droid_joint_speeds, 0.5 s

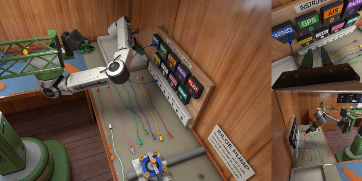R joints 31 110 -72 99 -116 99 80, 886 127 1164, 72 -20 -67, -27 -96 0, 30. Torso joints 332. Base. Camera 453 -827 1865, 28 64 -71, 94 -34 5

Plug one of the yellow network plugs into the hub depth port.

[0.31, -0.08, -0.24, 0.16, -0.09, 0.11, 0.44, 0.69, -0.001, 0.000, 0.000, 0.000]
